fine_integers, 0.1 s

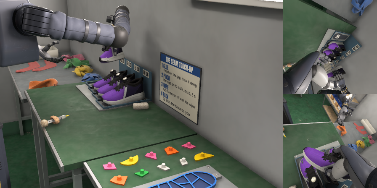R 552 -64 1119, 0 -26 -96, -28 93 -25, 27, tips 16 24 124, 21 67 125, 4 65 125, -12 66 120, -27 67 108. L 449 271 1105, 62 -72 33, -14 31 94, 72, tips 15 -3 124, 21 -90 125, 4 -90 125, -13 -91 122, -28 -93 108. Base. Camera -532 -1351 1504, 67 66 -34, 70 -71 0
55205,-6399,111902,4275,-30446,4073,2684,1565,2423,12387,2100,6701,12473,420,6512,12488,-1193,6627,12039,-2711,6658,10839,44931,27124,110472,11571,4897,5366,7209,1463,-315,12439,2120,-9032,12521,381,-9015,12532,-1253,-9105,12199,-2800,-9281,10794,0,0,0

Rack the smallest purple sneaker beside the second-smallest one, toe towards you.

55190,-6398,111959,4275,-30450,4074,1229,1639,5166,11475,2041,5182,12003,457,5698,12195,-1168,6433,11998,-2648,6511,10815,44909,27108,110474,11566,4899,5368,7222,1473,-270,12465,2126,-9021,12578,387,-8987,12508,-1249,-9122,12198,-2787,-9291,10822,741,9,296
